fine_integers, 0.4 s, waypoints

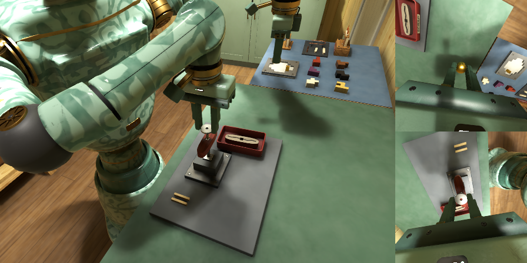R 471 -13 1021, 0 0 -100, -97 -23 0, 28. L 481 325 1047, 1 0 -100, -35 94 0, 23. Base. Camera 715 -331 1368, -48 56 -67, 79 60 -6
47096,-1321,102140,-24584,19490,21,2757,48118,32467,104679,-5555,30843,-43,2266,0,0,0

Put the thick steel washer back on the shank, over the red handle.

47104,-1295,99953,-24576,19487,4,1773,48100,32439,104701,-5540,30823,-25,0,9,35,-3
